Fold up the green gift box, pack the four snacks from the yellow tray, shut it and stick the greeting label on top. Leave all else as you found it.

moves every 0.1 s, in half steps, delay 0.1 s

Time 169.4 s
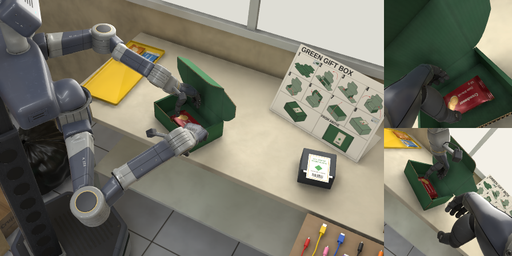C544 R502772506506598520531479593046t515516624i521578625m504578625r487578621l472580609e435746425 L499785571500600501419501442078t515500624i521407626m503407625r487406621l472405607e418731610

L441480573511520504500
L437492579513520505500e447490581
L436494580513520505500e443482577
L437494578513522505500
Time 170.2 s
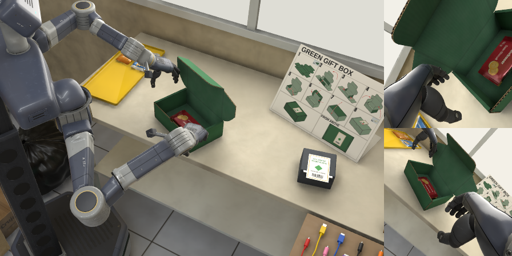C544 R502772506506598520531479593046t515516624i521578625m504578625r487578621l472580609e435746425 L473779604498598521405504470078t515500624i521407626m503407625r487406621l472405607e389725642

L441496582513522505500e408488549
L447496586511522504500e407490538
L455496589508522503500e401494534
L461496593508524503500e405492524
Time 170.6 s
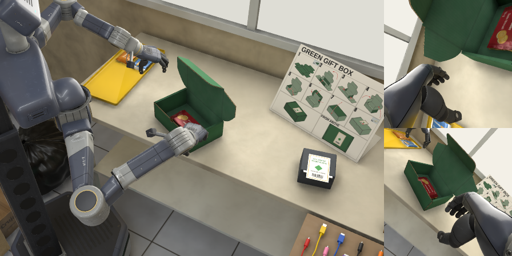C544 R502773506506598520531479593046t515516624i521578625m504578625r487578621l472580609e435746425 L461779622499595530401503487078t515500624i521407626m503407625r487406621l472405607e369723651

L470496597507524501500e413492518
L478500600504524500500e423498509
L487496601502526499500
L491500601500526500500
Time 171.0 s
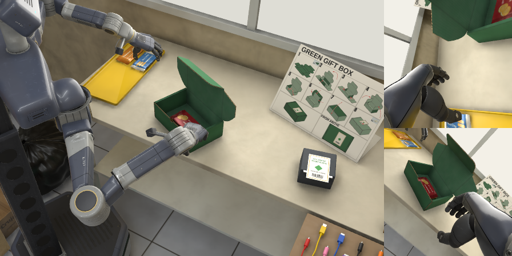C544 R502773506506598520531479593046t515516624i521578625m504578625r487578621l472580609e435747425 L455778644504594534400502506078t515500624i521407626m503407625r487406621l472405607e351722653

L498496600502526499500
L498502600502526499500e487528501
L499508599504524498500e497538499
L499516599509522496500e505548497
